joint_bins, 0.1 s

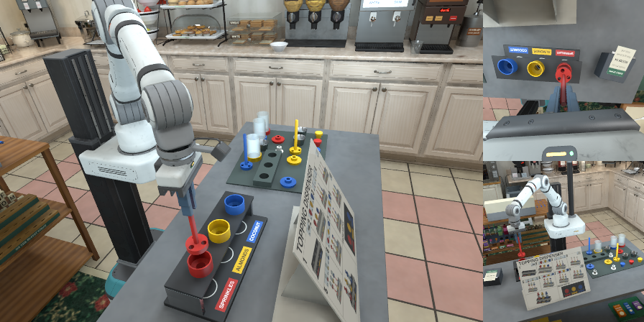R joints 43 35 75 1 70 -50, 519 -418 283, 0 1 -100, 13 -99 -1, 11. Torso joints 546. Base. Camera 799 -819 690, -31 78 -54, 94 33 -6

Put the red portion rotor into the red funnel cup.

128 129 128 128 127 128 17 128 128 128 128
